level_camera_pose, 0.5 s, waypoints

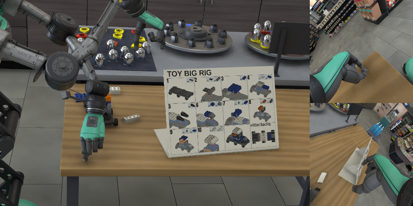R 35 623 1621, 0 100 0, 95 0 31, 50, tips 15 2 124, 15 92 125, 6 43 74, -10 40 66, -21 39 60. L -144 944 1427, 0 100 0, 3 0 100, 2, tips 15 -36 124, 15 -62 126, 7 -44 67, -10 -40 59, -21 -40 53. Base. Camera 969, 4 46 89, 100 -8 0
R509656655500600500595500531050t500500500i500500500m500500500r500500500l500500500 L464736607500600500503500600002t500500500i500500500m500500500r500500500l500500500 B500500500

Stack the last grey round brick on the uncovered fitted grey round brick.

R511655638500600500587500549051r500500499 L466720618500600501529499596000t501492497i501508498m500499497r500499498l500499499
